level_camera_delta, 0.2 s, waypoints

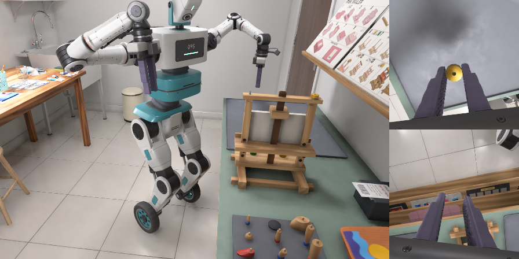R -149 302 942, 12 99 -7, 45 0 89, 30. L 390 457 1570, 0 100 0, -25 0 -97, 26. Base. Camera 1379, 1 44 90, 100 -3 0

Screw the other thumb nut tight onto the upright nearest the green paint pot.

R500500500500500500500 L490475472500489501474 B500500500
